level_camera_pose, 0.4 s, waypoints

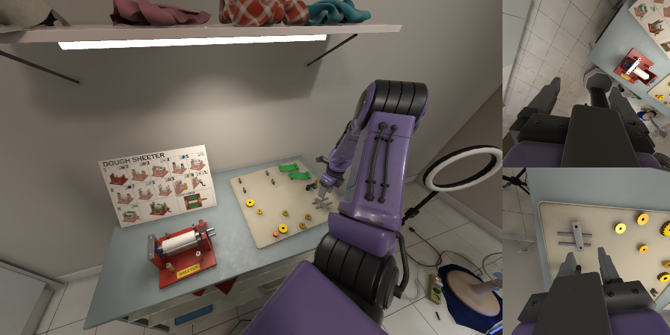R 339 600 497, -1 100 -1, -81 -1 -59, 44. L -559 242 83, 0 100 0, 74 0 67, 94. Base. Head -42 42. Camera 717, 0 67 74, 100 0 0
R585650374499600499419499441044 L360561271500600500574500567094 B500500500 E500500

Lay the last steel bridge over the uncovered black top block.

R590663376500600500415500447044
